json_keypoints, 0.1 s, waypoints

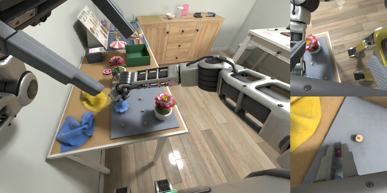R 527 79 33, 39 33 -86, 64 -77 0, 12. L 268 12 419, -13 -63 -76, -91 38 -17, 110. Base. Camera 117 -12 493, 65 -10 -76, -15 -99 0
{"right": {"points": [479.7, 38.9, 135.9, 516.5, 90.9, 32.9, 537.0, 66.6, 32.9]}, "left": {"points": [283.3, 88.4, 511.0, 208.9, 37.4, 408.6, 327.0, -12.4, 430.1]}, "base": [0.0, 0.0, 0.000]}

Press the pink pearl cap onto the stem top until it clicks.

{"right": {"points": [464.1, 9.2, 193.6, 504.8, 57.0, 90.8, 518.0, 41.4, 90.8]}, "left": {"points": [283.3, 88.4, 511.0, 208.8, 37.4, 408.7, 327.0, -12.4, 430.2]}, "base": [0.2, -0.1, 0.000]}
